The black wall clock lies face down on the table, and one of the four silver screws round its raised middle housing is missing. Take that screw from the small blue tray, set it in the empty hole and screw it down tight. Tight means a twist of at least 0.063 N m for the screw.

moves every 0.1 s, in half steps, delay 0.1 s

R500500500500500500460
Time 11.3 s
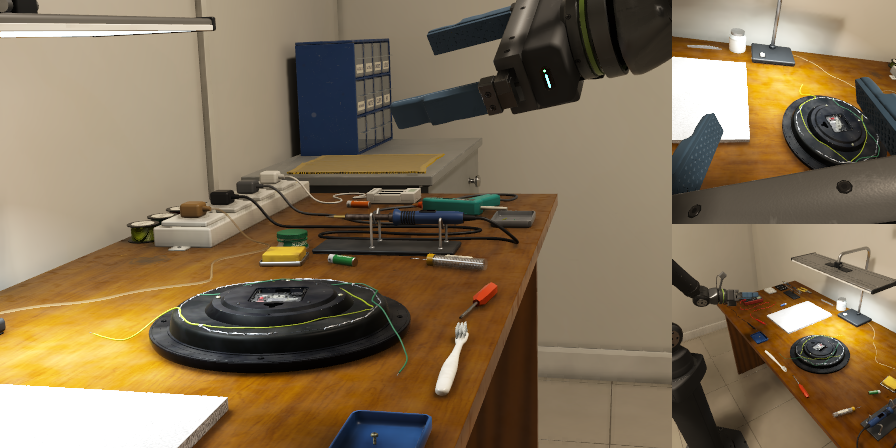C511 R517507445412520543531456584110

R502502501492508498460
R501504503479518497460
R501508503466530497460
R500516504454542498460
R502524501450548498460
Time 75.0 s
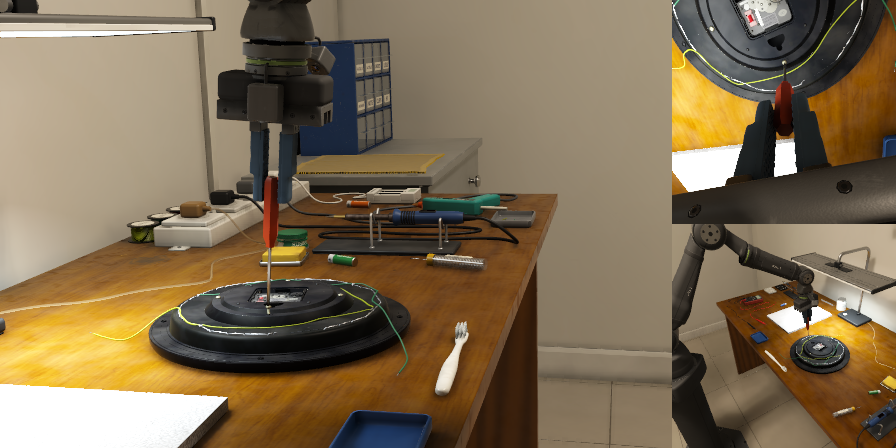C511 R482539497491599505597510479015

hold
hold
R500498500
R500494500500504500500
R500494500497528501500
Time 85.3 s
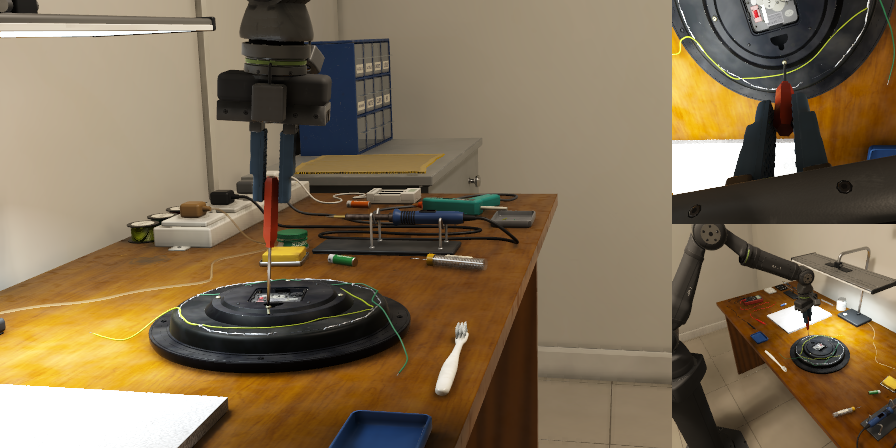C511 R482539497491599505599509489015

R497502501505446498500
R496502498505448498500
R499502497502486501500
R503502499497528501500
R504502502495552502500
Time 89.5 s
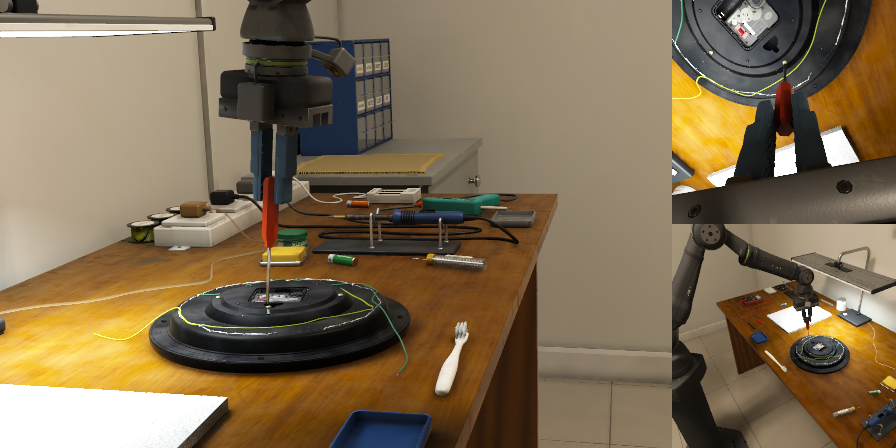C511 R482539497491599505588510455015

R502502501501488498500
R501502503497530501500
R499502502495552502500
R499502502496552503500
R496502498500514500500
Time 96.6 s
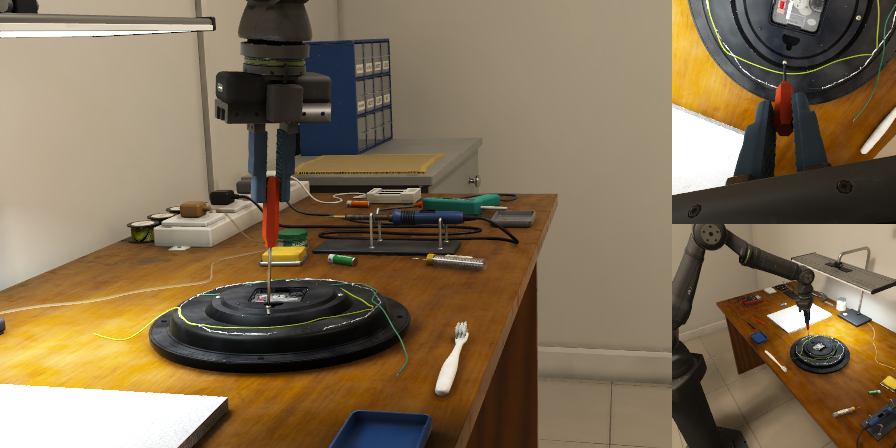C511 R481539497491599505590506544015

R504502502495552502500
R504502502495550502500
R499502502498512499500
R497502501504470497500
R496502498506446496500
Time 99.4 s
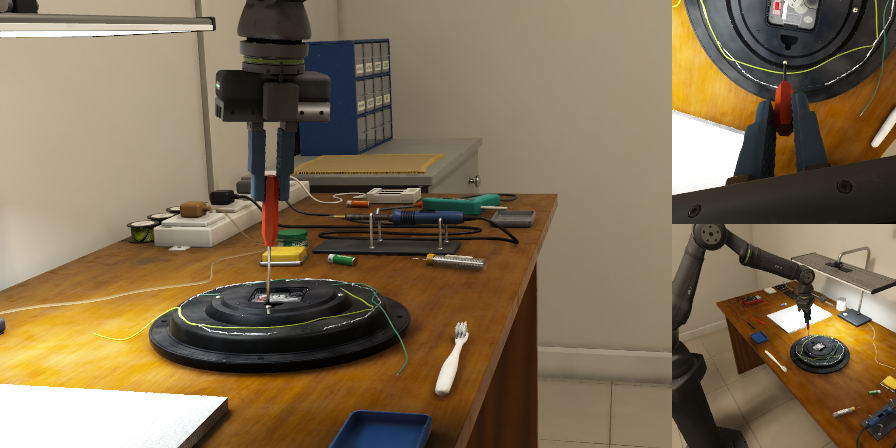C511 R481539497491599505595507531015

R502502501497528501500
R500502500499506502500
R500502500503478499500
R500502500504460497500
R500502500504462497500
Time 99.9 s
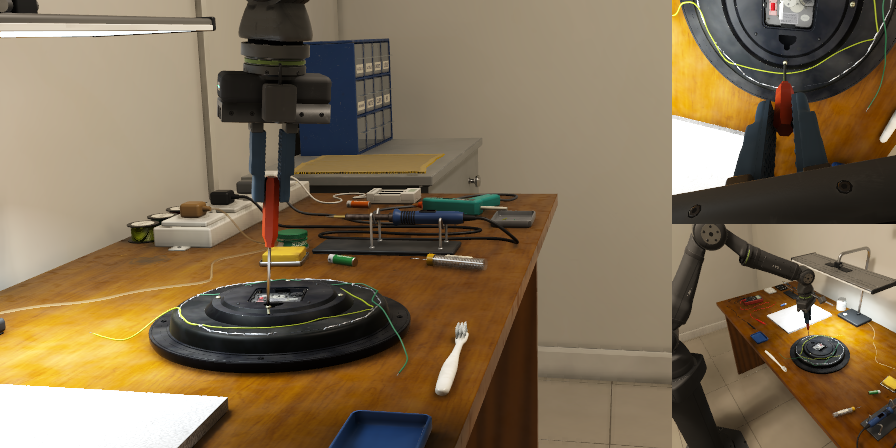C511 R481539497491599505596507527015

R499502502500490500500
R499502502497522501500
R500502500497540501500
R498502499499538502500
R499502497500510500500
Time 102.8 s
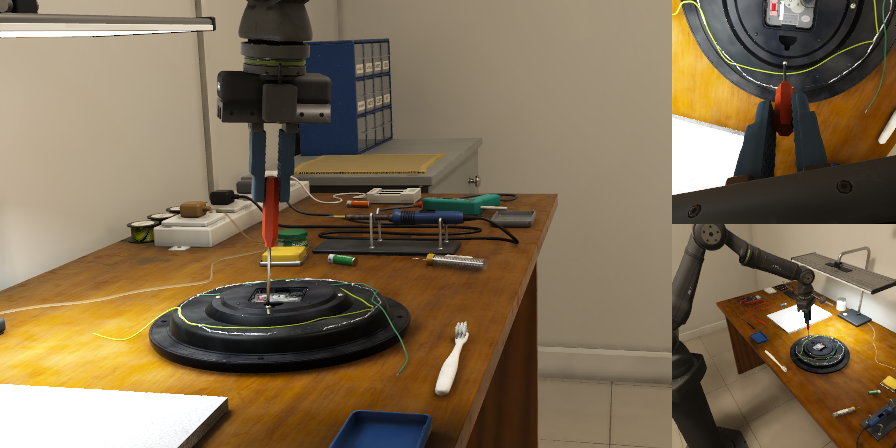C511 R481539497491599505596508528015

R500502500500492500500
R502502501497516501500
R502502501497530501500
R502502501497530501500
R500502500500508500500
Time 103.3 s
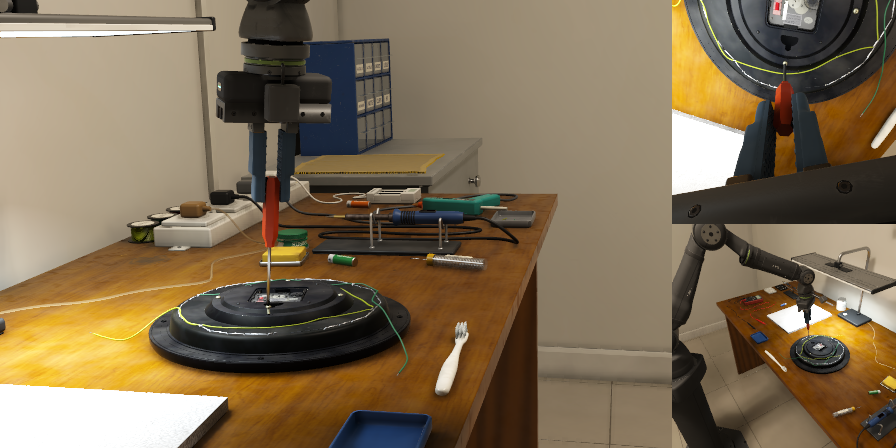C511 R481539497491599505595508529015

R497502501503484499500
R496502498504470497500
R498502499503470499500
R501502498500492500500
R503502499497518501500
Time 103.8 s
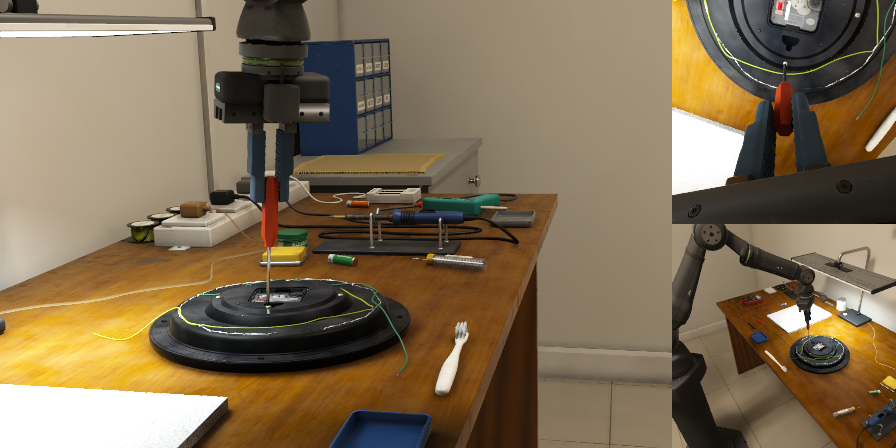C511 R481539497491599505592506538015

R503502499497532501500
R504502502497528501500
R501502503498506499500
R498502504501486498500
R497502501503484499500
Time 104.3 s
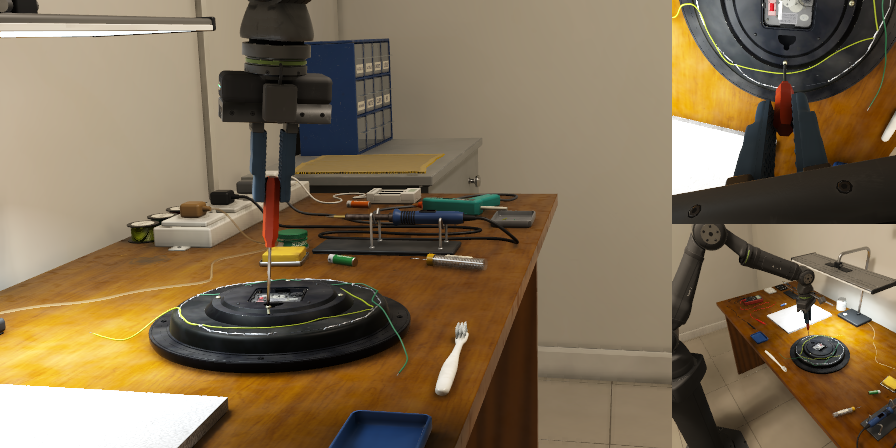C511 R481539497490599504597508524015

R500504500503492499500
hold
hold
R500500500500514500500
R500498500497526501500
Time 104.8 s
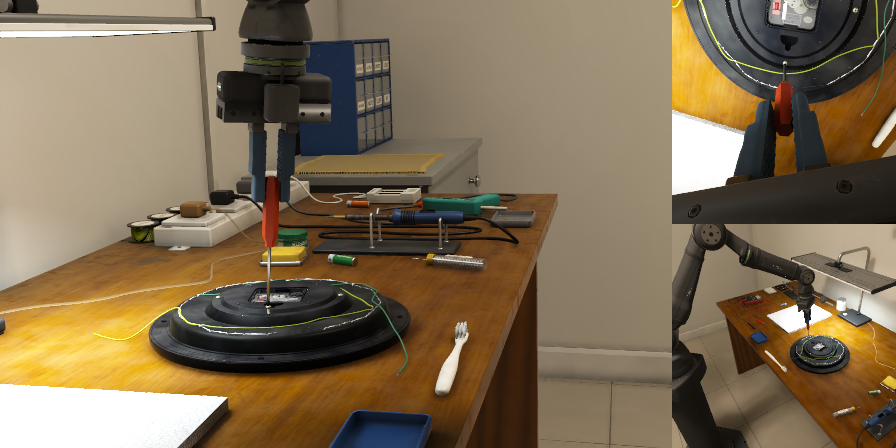C511 R481539497491599504595508531015

R500500500497520501500
R500502500500510500500
R501502498500514500500
R503502499499518502500
R502502501500504500500
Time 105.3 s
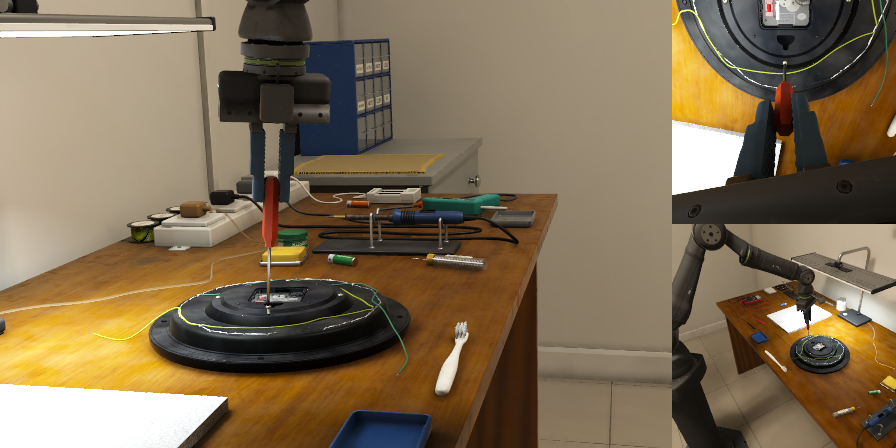C511 R481539497491599505599508515015

R499502502501486498500
R497502501504474497500
R497502501503474499500
R500502500500492500500
R500502500499514502500
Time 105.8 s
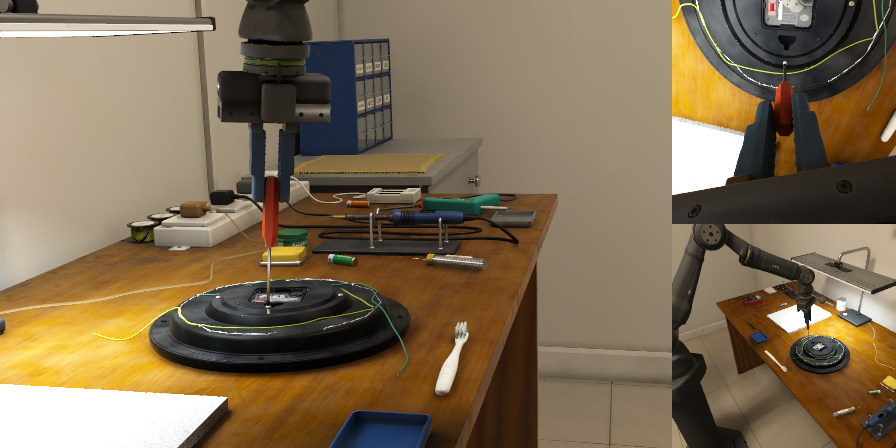C511 R481539497491599505597508525015

R501502498499526502500
R501502498497526501500
R502502501498506499500
R502502501501484498500
R499502502503474499500
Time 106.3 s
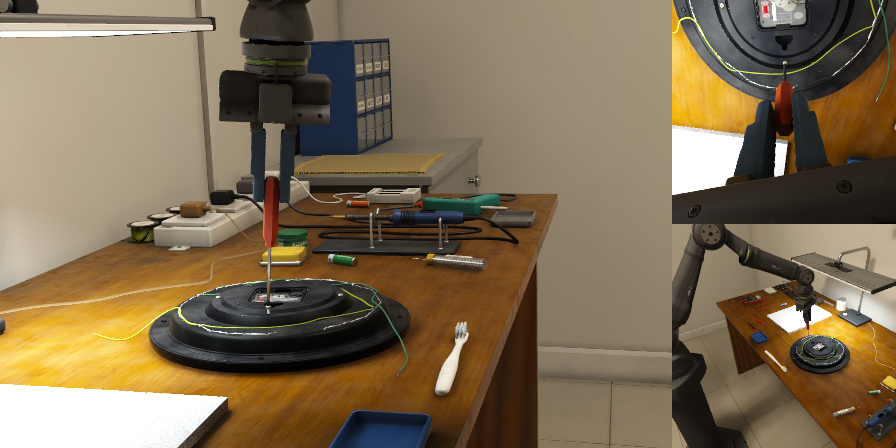C511 R482539497491599505599509512015

R499502502503476499500
R497502501501494498500
R498502499500514500500
R499502497499526502500
R501502498497526501500
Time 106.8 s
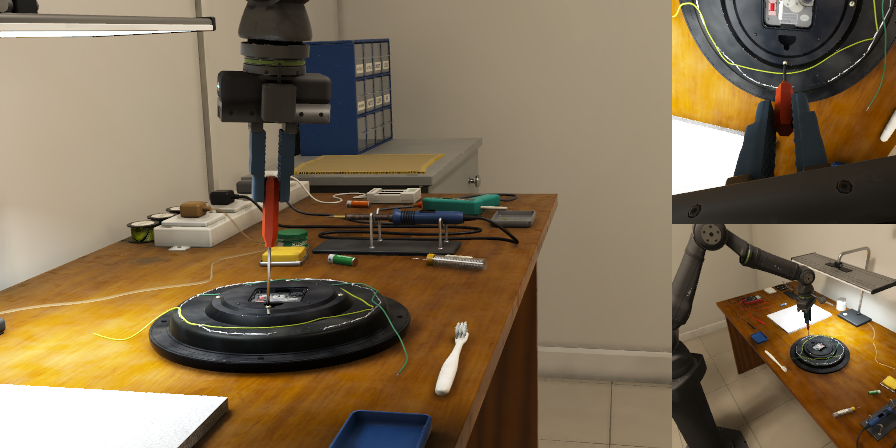C511 R481539497491600504597508521015

R501502498500506500500
R502502501500488500500
R502502501500486500500
R499504502
R498504499501498498500
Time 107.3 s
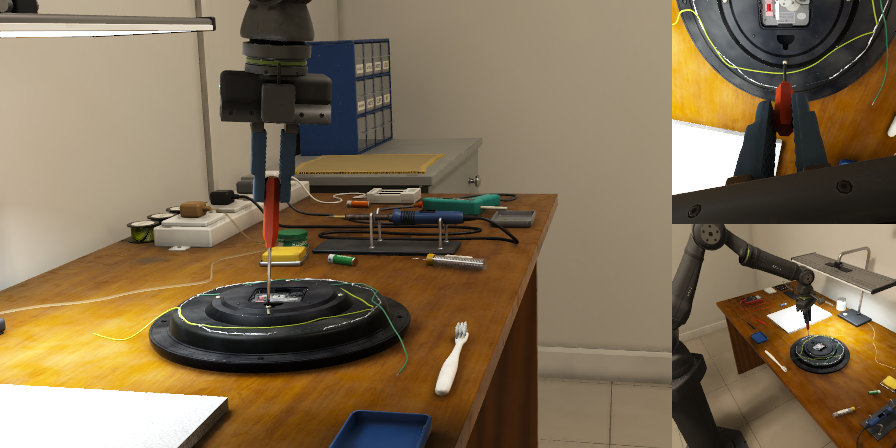C511 R482539497490599504598509517015

hold
R500504500
hold
R500502500
R500498500
R500494500500506500500
R500494500497530501500
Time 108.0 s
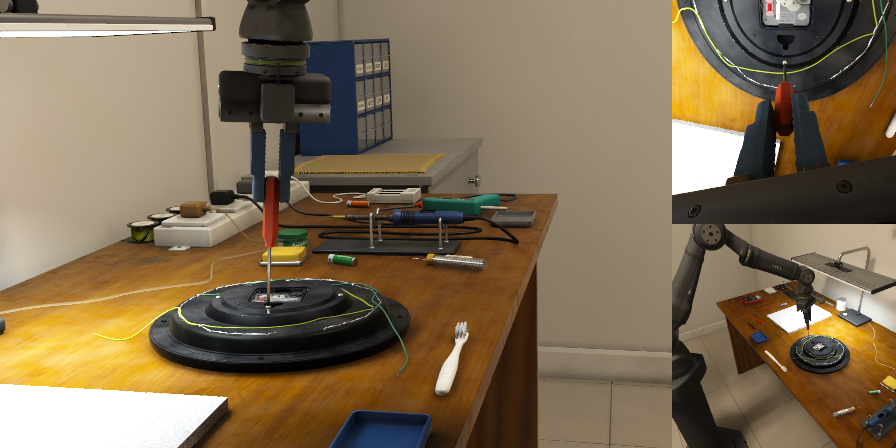C511 R481539497491599504598508518015

R500496500496556503500
R502500501494570504500
R502502501494566504500
R502504501495544502500
hold
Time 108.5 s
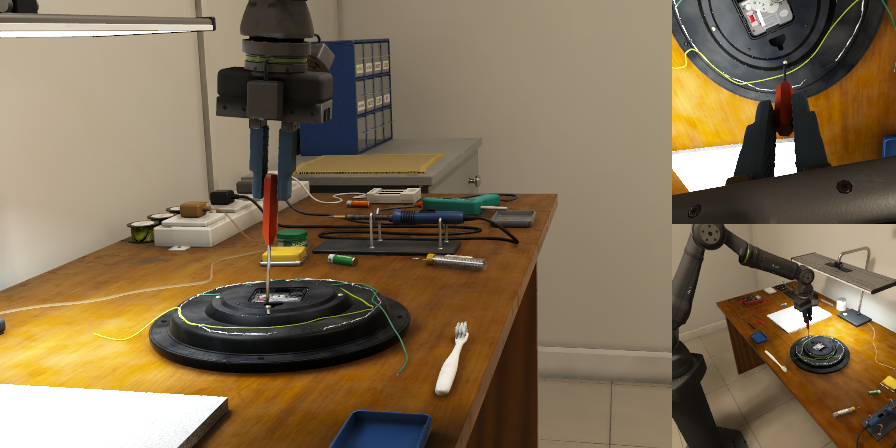C511 R482539497491599505596510473015

hold
hold
R500502500
R502504501500502500500
R502504501500512500500
R502502501499518502500
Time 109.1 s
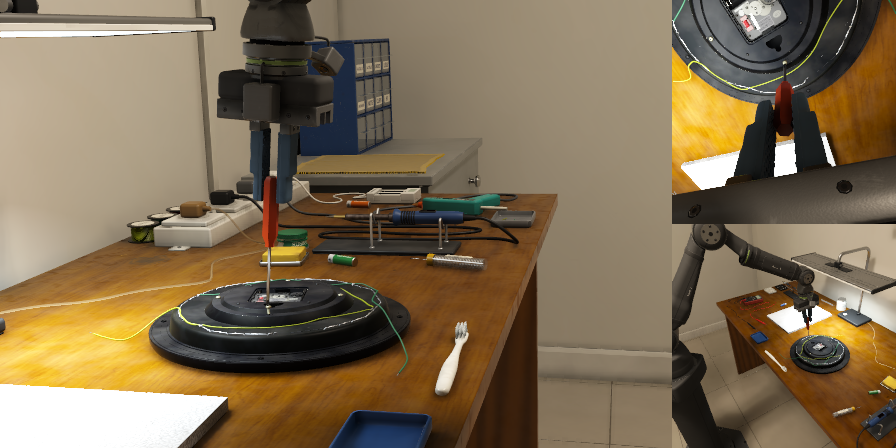C511 R482539497491599504594510466015

R500502500500504500500
R498502499501484498500
R498502499504474497500
R499502497503474499500
R501502498500494500500
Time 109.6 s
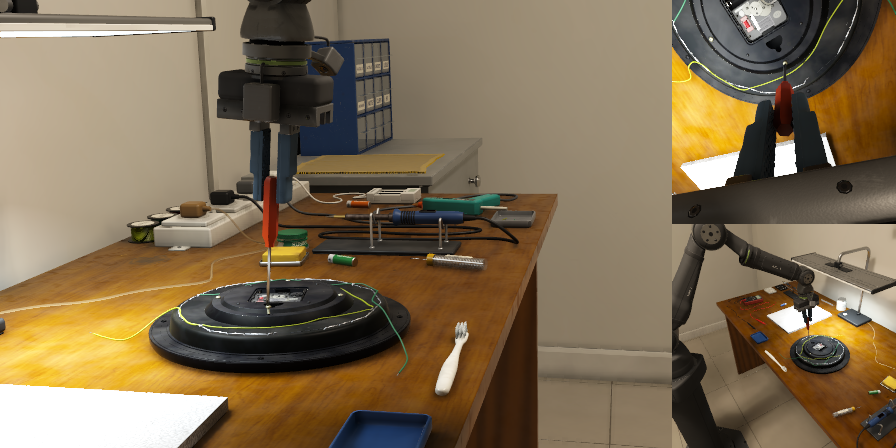C511 R482539497491599505595510469015

R502502501497514501500
R502502501497526501500
R502502501497526501500
R499502502500506500500
R499502502501486498500
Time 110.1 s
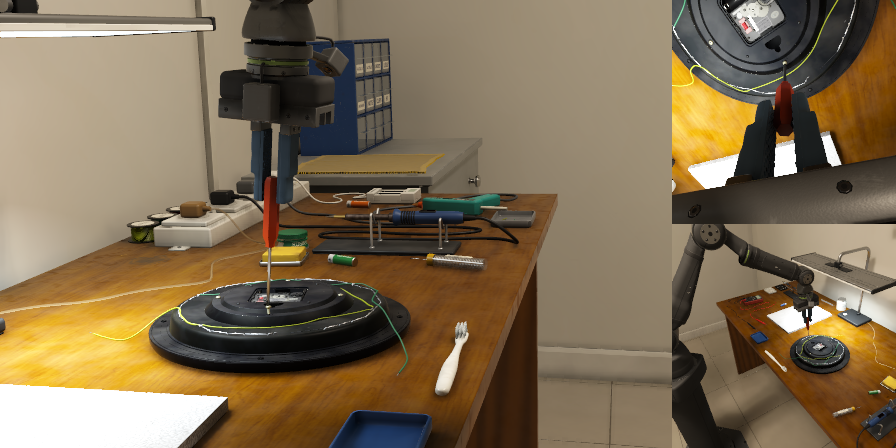C511 R482539497491599505591510460015

R497502501504474497500
R498502499503474499500
R499502497500492500500
R502502496499514502500
R503502499497526501500
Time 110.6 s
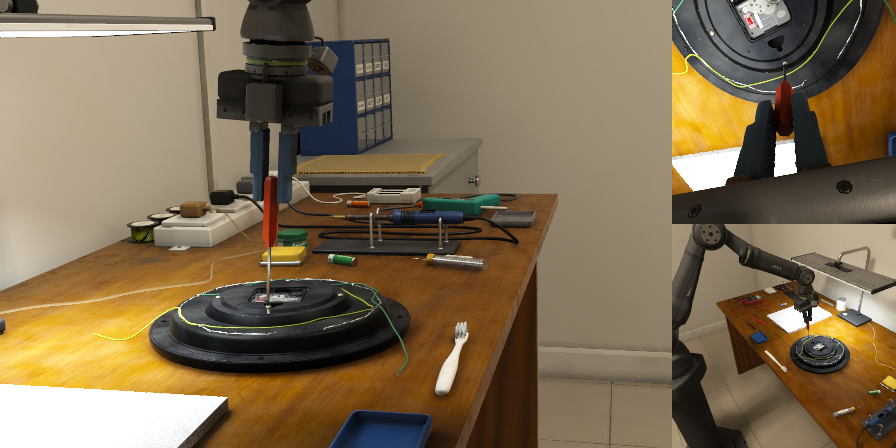C511 R482539497491599505596510473015

R504502502497526501500
R501502503498508499500
R499502502503488499500
R497502501503484499500
hold
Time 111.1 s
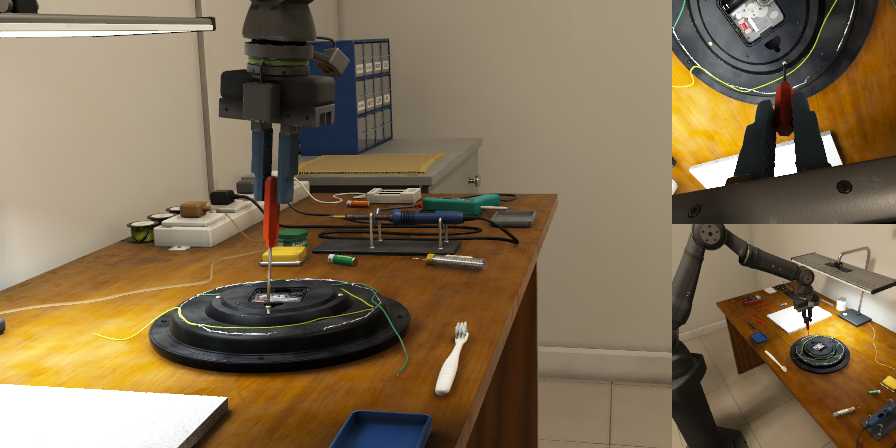C511 R482539497491599504592510463015

hold
R500498500
R500492500500504500500
R500492500497528501500
R501498498495556502500
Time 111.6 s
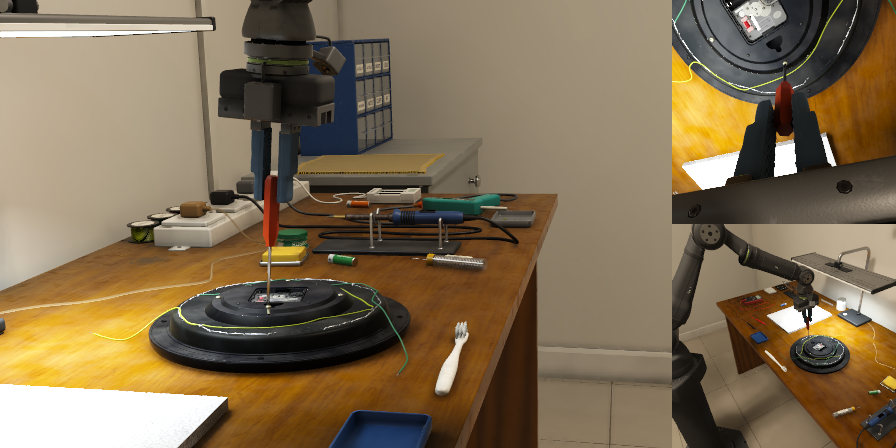C511 R482539497491599505593511466015

R501504498492570503500
R501504498494566504500
R501502498496544503500
R501500498
hold
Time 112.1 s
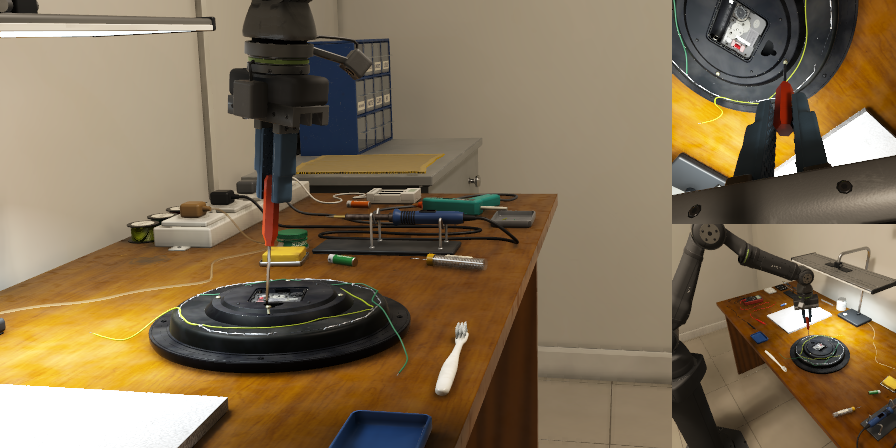C511 R482539497490599505565510425015

hold
R500502500
R502504501500502500500
R502504501498512499500
R500502500498518499500
R498502499500506500500
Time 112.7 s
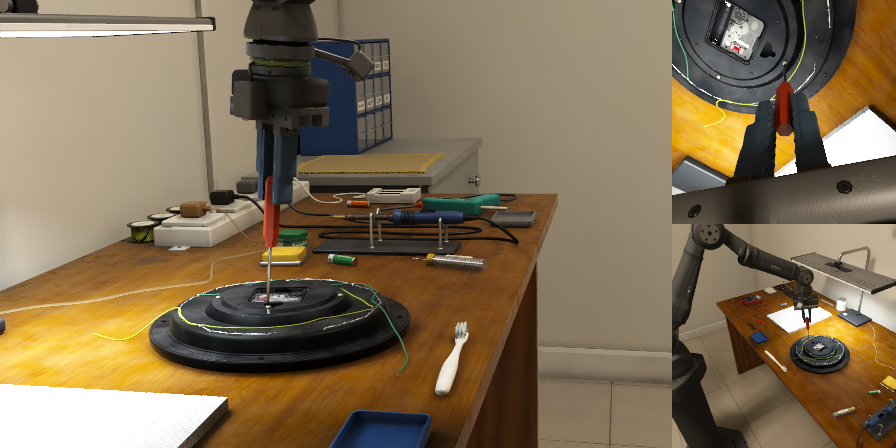C511 R483539497491599505562509422015

R501502498503486499500
R502502501503472499500
R502502501501474498500
R501502503500494500500
R500502500498516499500
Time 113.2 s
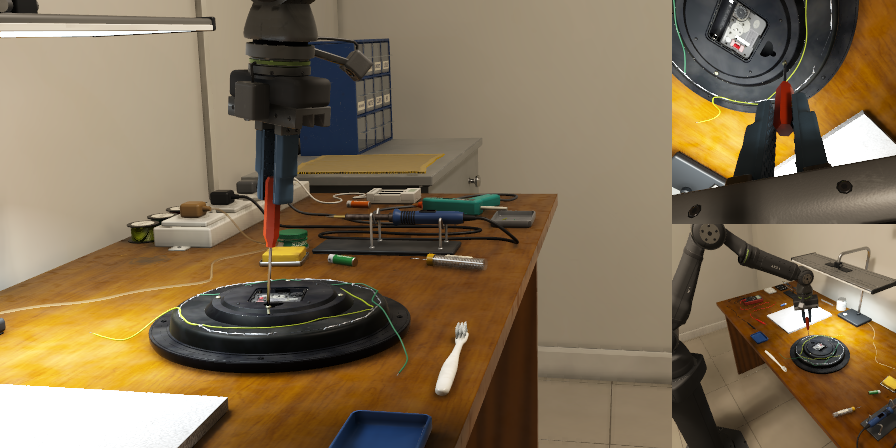C511 R483539497491599505569510429015

R500502500498526499500
R498502499498524499500
R498502499500506500500
R499502497503486499500
R501502498503474499500
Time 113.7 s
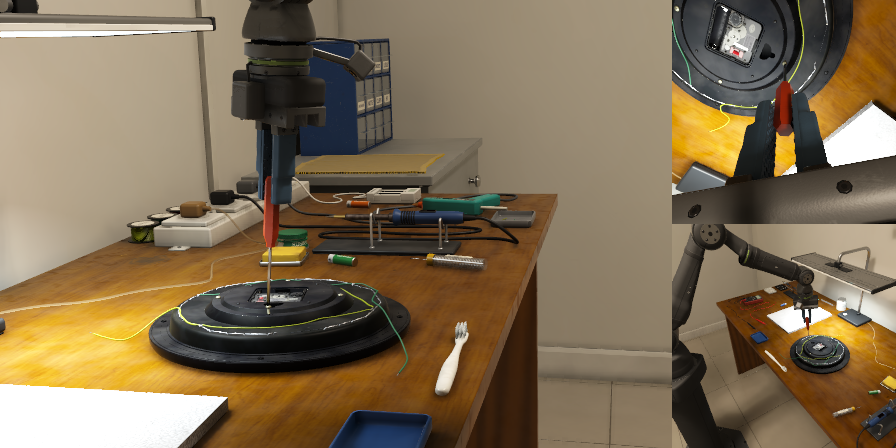C511 R482539497491600504559509420015

R502502501503474499500
R503502504500494500500
R501502503497514501500
R499502502497526501500
R497502501498526499500
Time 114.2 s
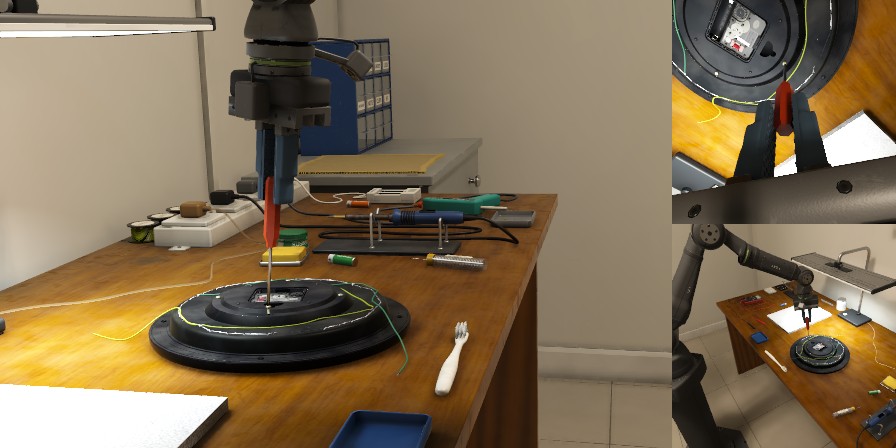C511 R483539497490599504566510426015

R498502499500508500500
R499502497502488501500
R499502497502484501500
R500502500
R500502500500498500500
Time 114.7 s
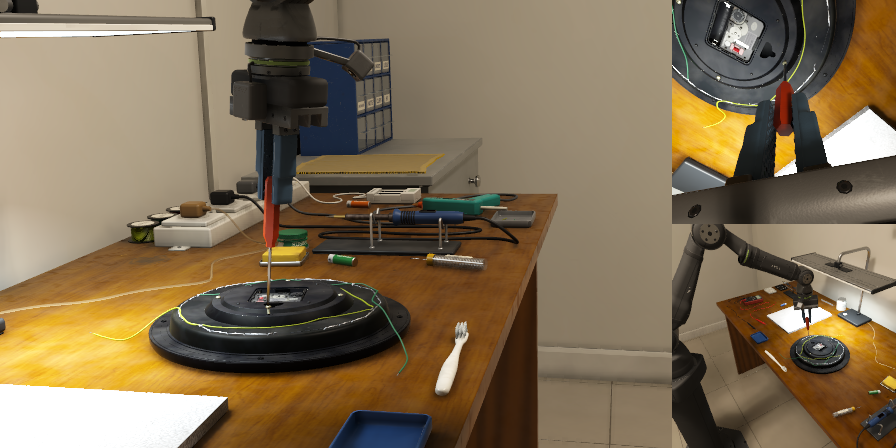C511 R482539496491599505564510423015

hold
R500502500
hold
R501502498503500499500
R496498489511500496500
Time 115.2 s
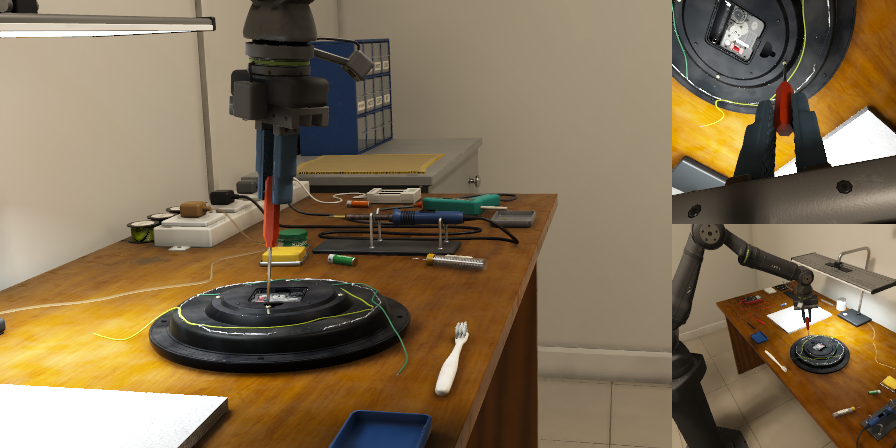C511 R482539497491599505564510424015

R494494481519500494500
R494494486516500494500
R496500494
hold
hold
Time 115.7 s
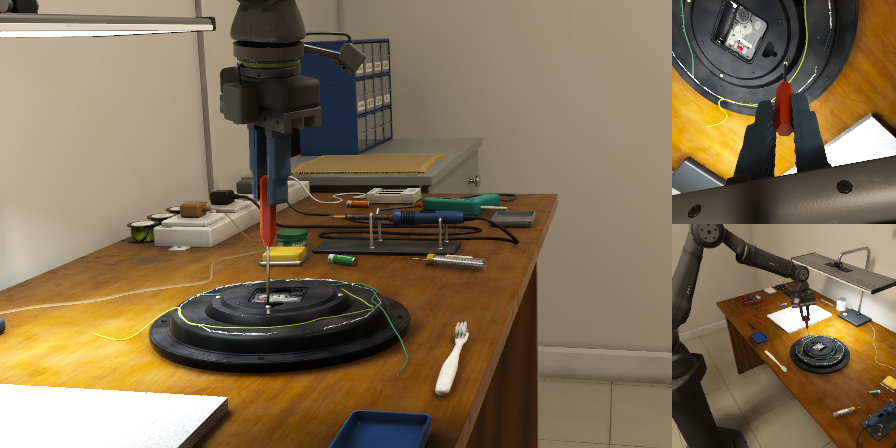C511 R481539494494599515565515425015

hold
R500502500
R501504498500502500500
R501504498499510502500
R501502498499514502500
R500502500500498500500
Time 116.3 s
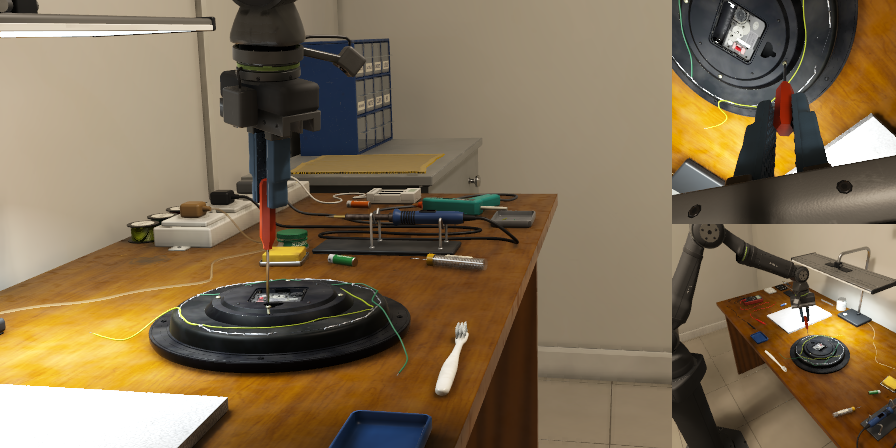C511 R481539494494599515562515423015

R500502500501478498500
R499502502499480497500
R499502502498496499500
R500502500499514502500
R500502500498524504500
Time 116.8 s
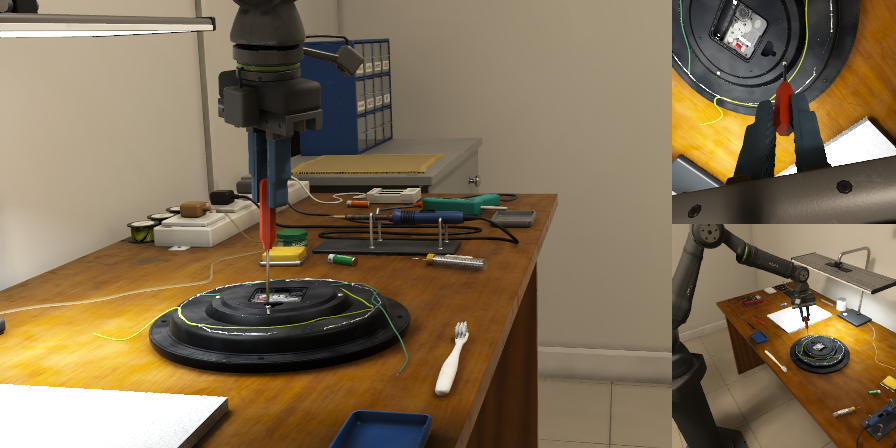C511 R481539494494599514567514428015

R498502499499510502500
R498502499501490498500
R499502497501480498500
R501502498501482498500
R503502499499502502500
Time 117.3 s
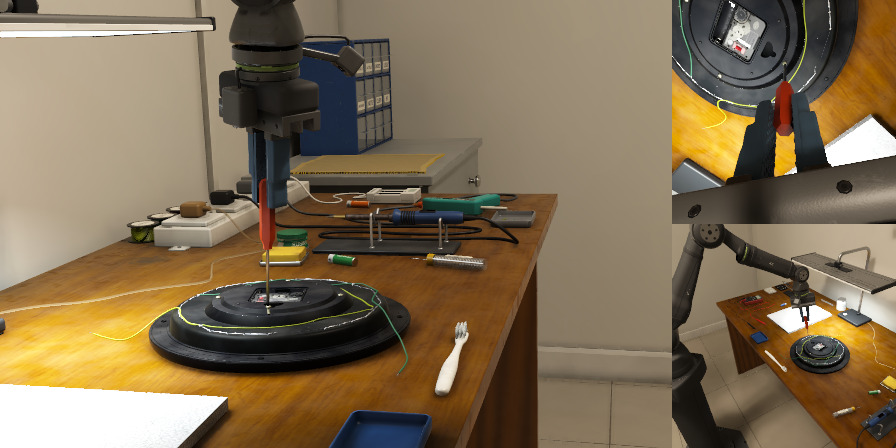C511 R481539494495599515566515426015

R502502501498520504500
R501502503496518503500
R499502502498504499500
R497502501502486496500
R496502500502476496500
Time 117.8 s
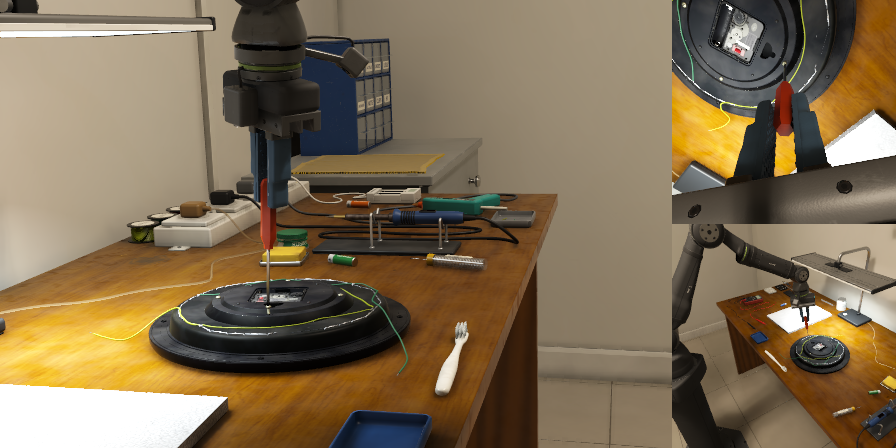C511 R482539494494599514561515422015

R498502499500490500500
R499502497499512502500
R502502496500520504500
R501502498498514504500
R502502501498494499500
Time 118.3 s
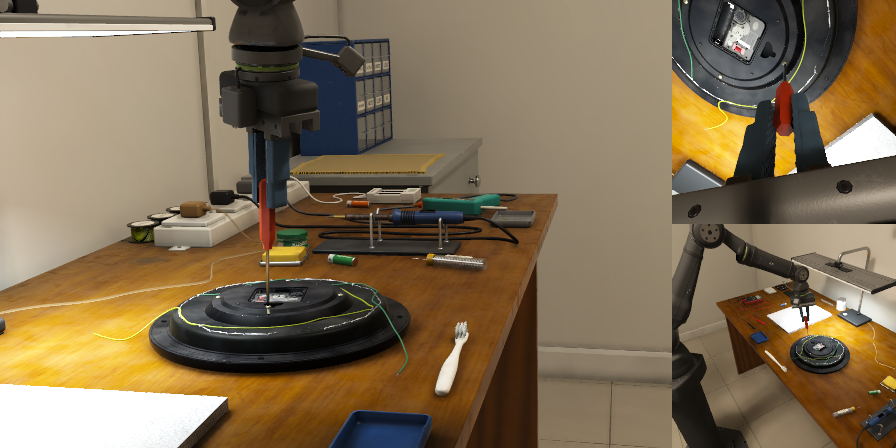C511 R481540493495599515562515423015

R501502503500478496500
R501502503
R499502502500498500500
R497502501499516502500
R498502499501524503500
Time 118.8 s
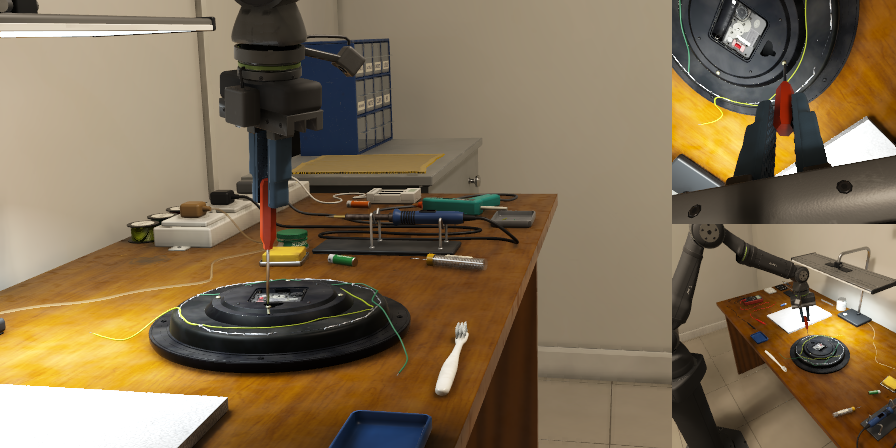C511 R482539494494599514567514427015

R498502499502506501500
R501502498501486498500
R500502500
R500504500500498500500
hold
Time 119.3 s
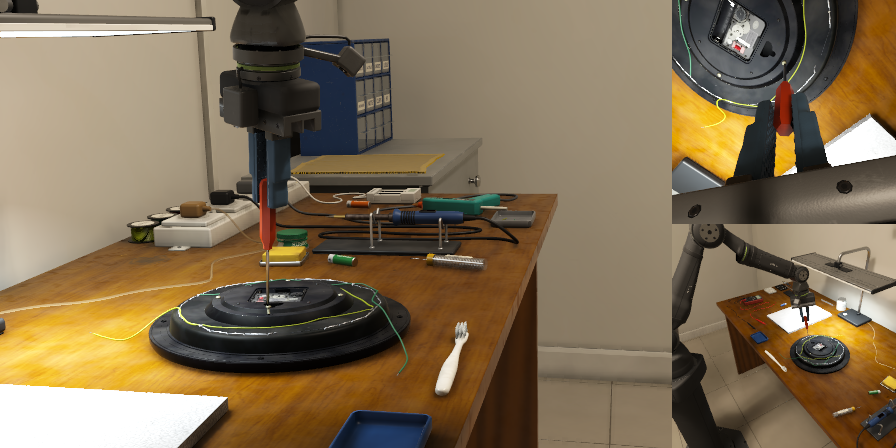C511 R481539494494599514565515426015

hold
R500498500
R500492500500494500500
R499492502502470496500
R498498504503446493500
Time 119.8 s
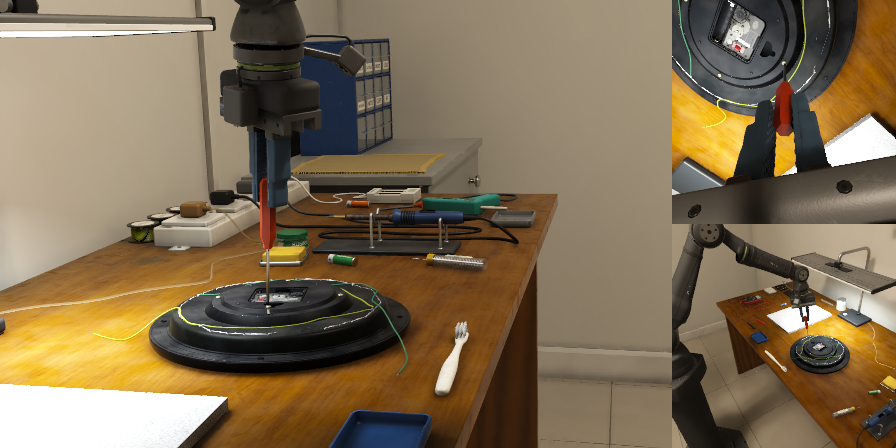C511 R482539493494599514565515426015

R496502503505430489500
R497502501505432489500
R498502499503456493500
hold
R500500500500498500500
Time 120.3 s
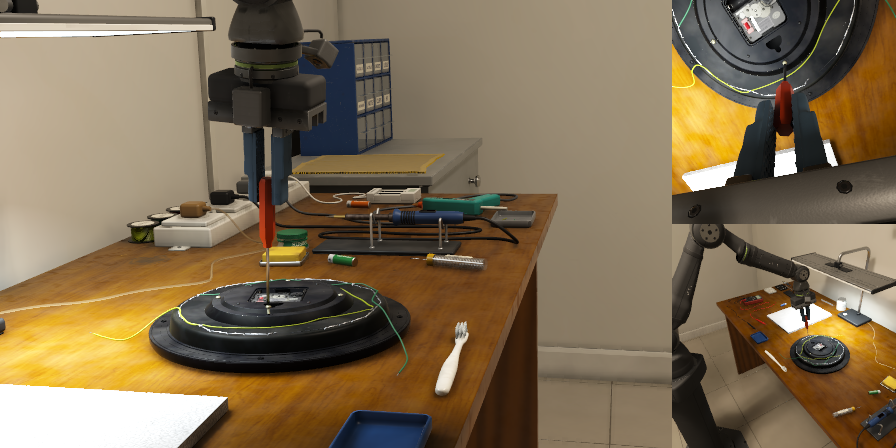C511 R481539494494599515593510466015

hold
hold
R500502500
R500504500
R500504500499508502500
R502502501499514502500
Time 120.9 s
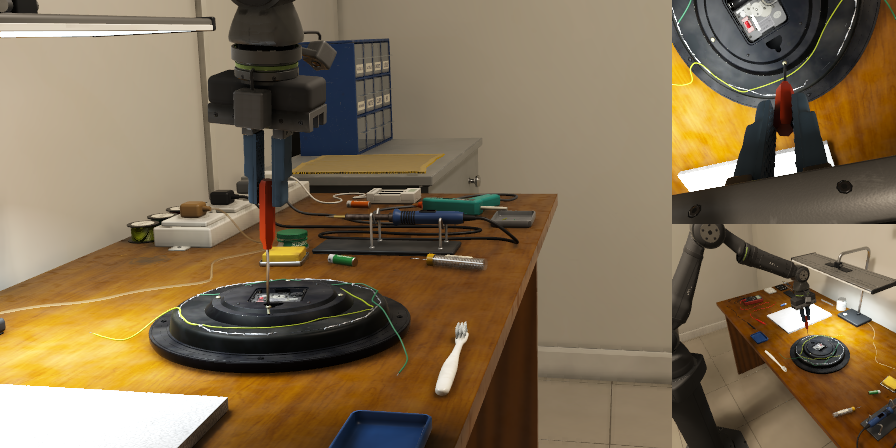C511 R481539494494599515594510467015

R499502502500500500500
R499502502502480496500
R497502501502480496500
R498502499500494500500
R501502498499514502500
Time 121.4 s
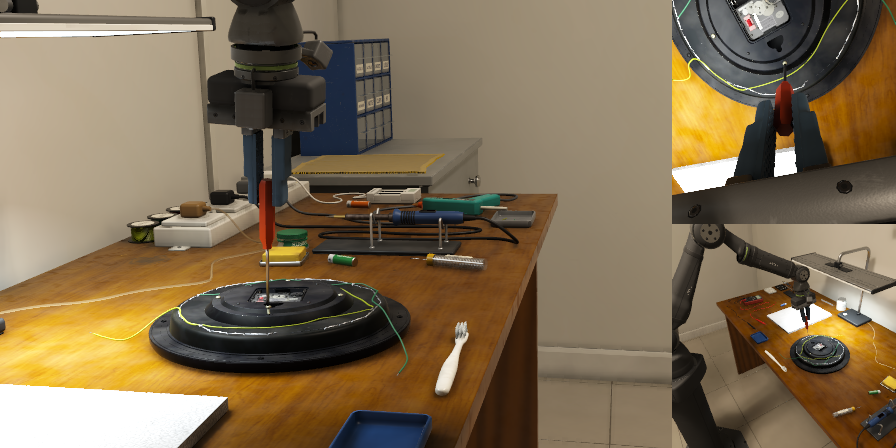C511 R481539494494599514595510472015

R501502498498524504500
R503502499499510502500
R502502501501490498500
R502502501502480496500
R499502502500482496500
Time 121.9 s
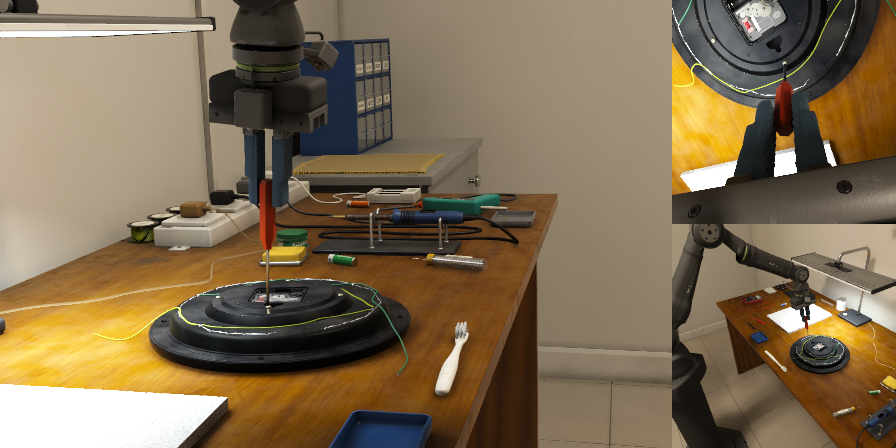C511 R481539494494599515594511467015

R499502502500502500500
R499502502499522502500
R498502499
R498502499500502500500
R499502497501486498500
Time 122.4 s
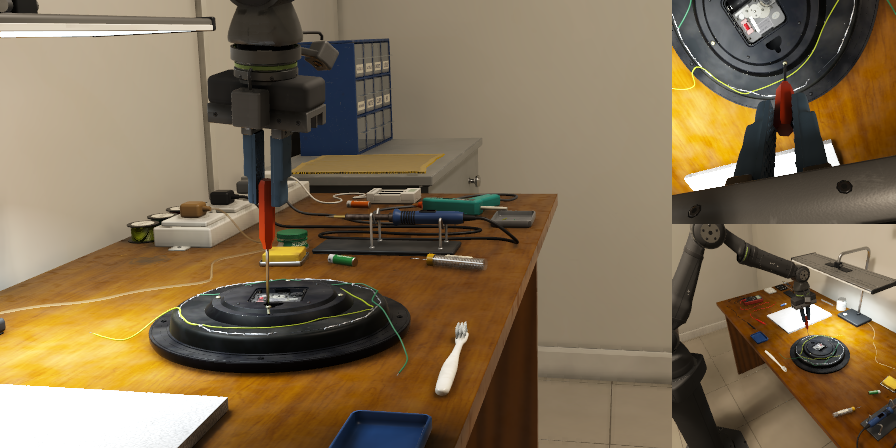C511 R481539494495599515592510463015

R501502498501478498500
R503502499500490500500
R504502502497512501500
R501502503497520501500
R499502502499516502500
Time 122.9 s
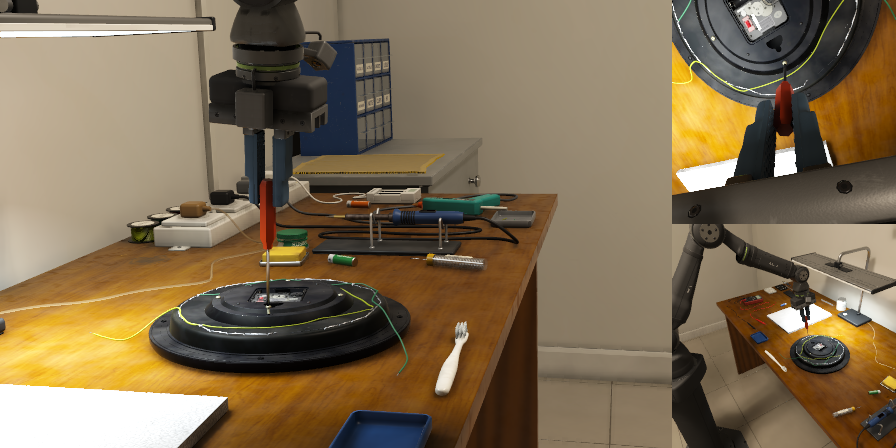C511 R481539494494599514593511466015

R497502501501496498500
R497502501502478496500
R498502499
R499502497502498501500
R501502498501516503500
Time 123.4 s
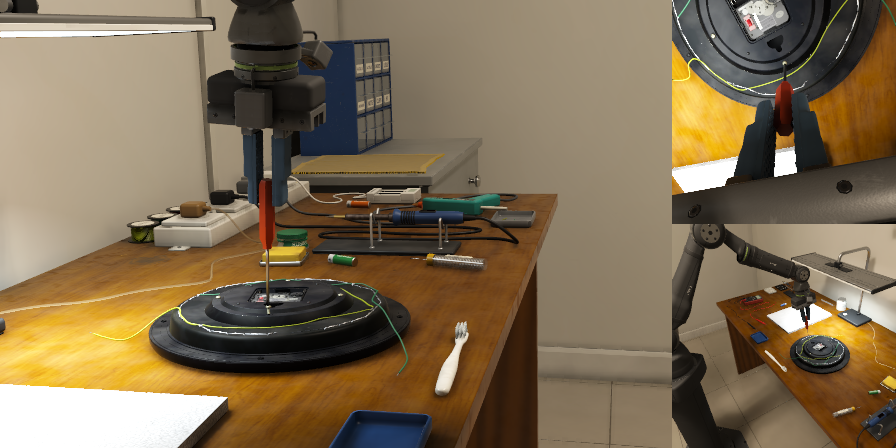C511 R481539494494599514595510471015

R503502499498522504500
R502502501499508502500
R502502501501488498500
R500502500
hold
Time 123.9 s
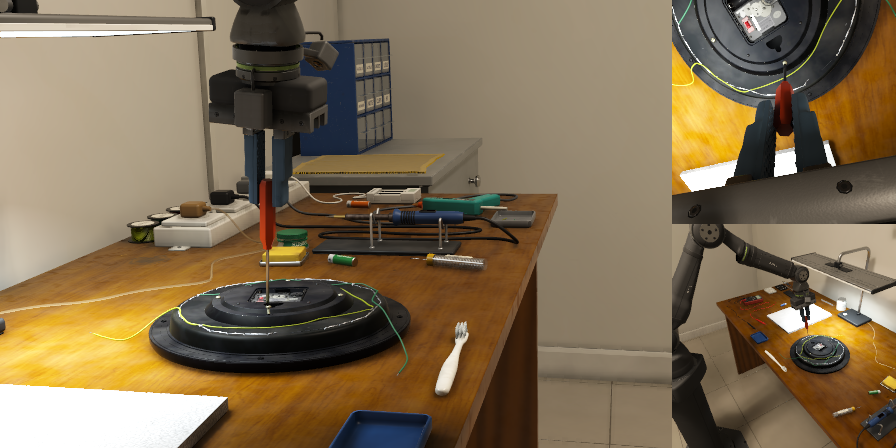C511 R481539494493599515594511468015

R500504500498502499500
hold
hold
hold
R498498499
R498492499501496498500
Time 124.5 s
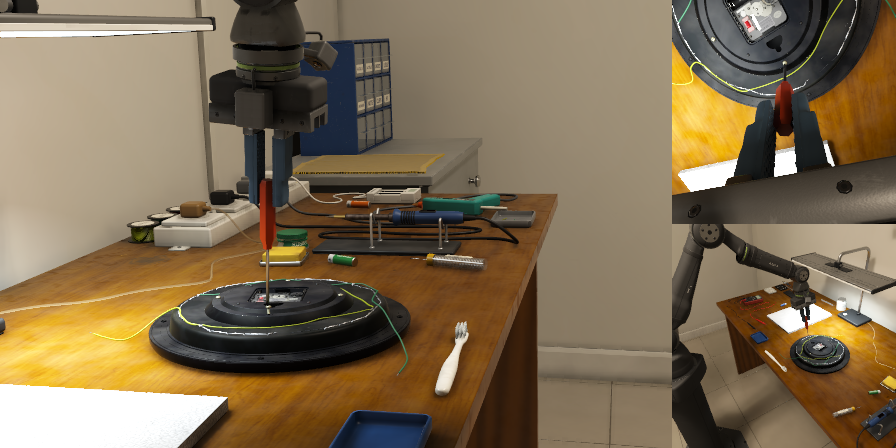C511 R481539494494599514594511467015

R497492501503472495500
R497498501503444493500
R497504501504430491500
R500502500504434491500
R500502500503458493500
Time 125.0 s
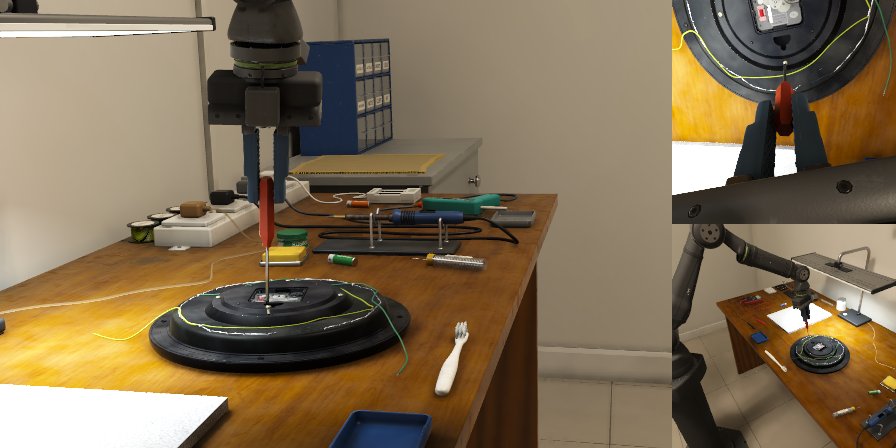C511 R481539494494599514600505505015

R500500500
hold
hold
R500502500
R500504500
R500504500499508502500
